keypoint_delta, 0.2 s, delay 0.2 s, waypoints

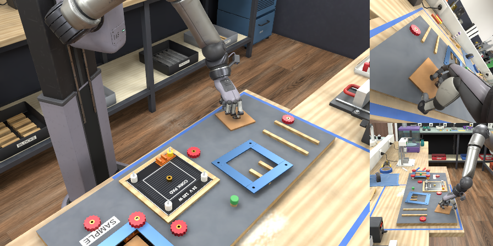R 136 637 864, -1 100 3, 46 3 -89, 28, tips 13 11 91, 13 67 91, 5 37 63, -8 34 56. Camera 660, 0 61 79, 100 0 0

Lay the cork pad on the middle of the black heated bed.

R500504500502500496498500504t500504500i500496501m500500500r499500500
